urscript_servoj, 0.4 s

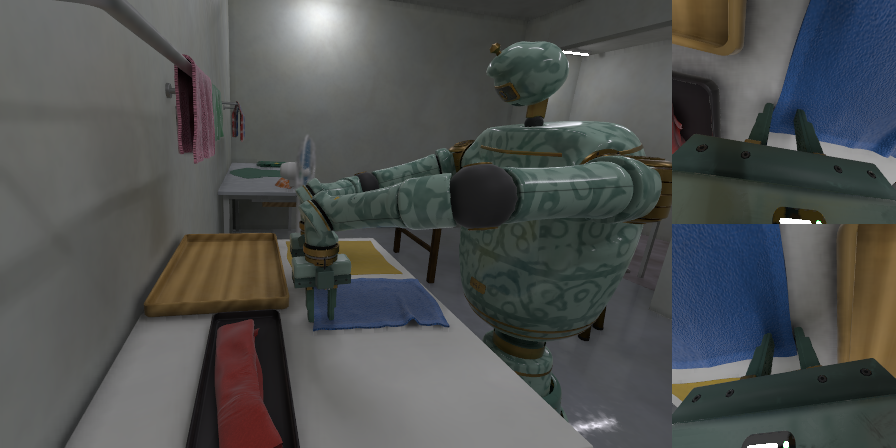R joints 79 19 -74 77 110 -116 3, 546 -96 18, -4 1 -100, 100 0 -4, 30. L joints 99 12 -108 69 125 -88 -8, 558 63 18, -4 -1 -100, -100 -1 4, 30. Torso joints 297. Base. Camera 693 702 386, -23 -94 -26, -97 22 6
servoj([1.3730, 0.3315, -1.2990, 1.3403, 1.9208, -2.0216, 0.0527]) # right
rq_move(186) # right
servoj([1.7218, 0.2035, -1.8829, 1.1963, 2.1746, -1.5413, -0.1434]) # left
rq_move(185) # left
set_torso([0.297])
set_base([0.000, 0.000, 0.0000])

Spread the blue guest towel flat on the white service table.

servoj([1.3601, 0.3295, -1.2980, 1.3348, 1.8961, -2.0061, 0.0406]) # right
servoj([1.7106, 0.2005, -1.8839, 1.1905, 2.1612, -1.5307, -0.1475]) # left
set_base([0.000, 0.000, 0.0001])
